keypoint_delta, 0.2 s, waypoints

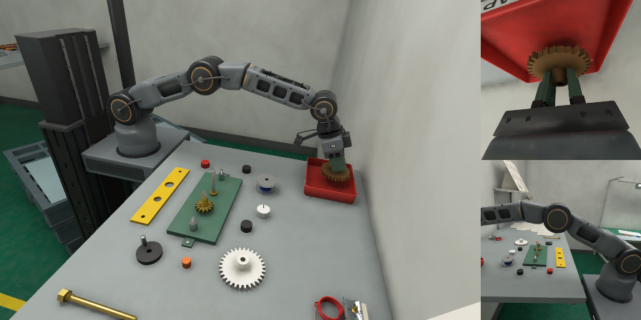R 314 413 663, 40 91 -12, 30 0 96, 23. Base. Camera 482, 3 53 85, 100 -5 0

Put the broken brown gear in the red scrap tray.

R501534499506500524492500480 B500500500
